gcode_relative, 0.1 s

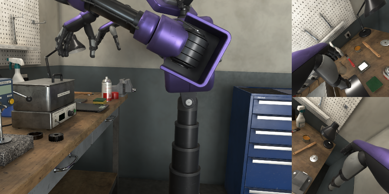R 630 -680 1268, 0 0 -100, 100 0 0, 168, tips 26 -18 216, 37 182 218, 7 183 219, -22 184 213, -49 181 180. L 641 -91 1208, 0 1 -100, -99 11 0, 141, tips 27 1 218, 37 -164 219, 7 -168 219, -22 -168 213, -48 -168 186. Camera 124 1259 1193, 9 -98 -16, -100 -9 3

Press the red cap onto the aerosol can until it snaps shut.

T2 G91 G1 X-10.7 Y-17.8 Z-11.3 A0.1 B0.2 C-3.1 S118.8
T2 M100 (thumb) 0.0 -4.8 0.2
T2 M100 (index) 0.0 4.4 -0.2
T2 M100 (middle) 0.0 3.4 0.0
T2 M100 (ring) 0.0 3.5 0.0
T2 M100 (little) 0.2 3.5 0.7
